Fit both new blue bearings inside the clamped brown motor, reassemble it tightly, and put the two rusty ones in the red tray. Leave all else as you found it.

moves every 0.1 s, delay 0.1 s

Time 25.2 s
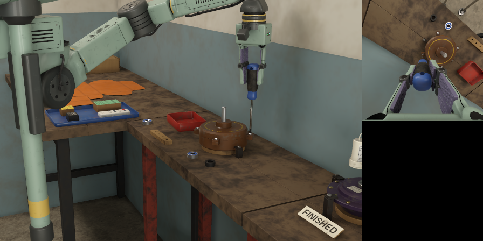C517 R548568579502600501409501541030e466531610

R501501500500443500500
R501501500500443500500
R501501501500443500500
R500501501500445500500e500495496
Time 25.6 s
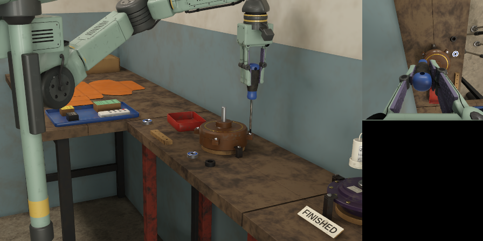C517 R548568579500600502409501459030e466527608

R500501500500443500500e501499498
R500501500500443500500e502503500
R500501501500445500500
R500501501500445500500e501500499
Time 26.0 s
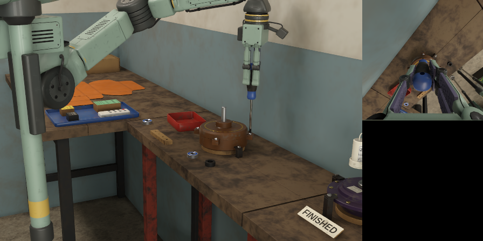C517 R549568579499600502471502404030e466526607

R500501501500444500500e502503501
R500501501500443500500
R499501501500443500500e500502502
R499501501500443500500
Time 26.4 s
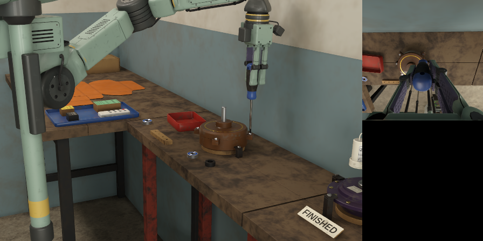C517 R548568579498600500551501414030e466525607

R499501501500444500500e499503503
R499501500500444500500e499504503
R499501500500444500500e498501502
R499501500500444500500e498502503
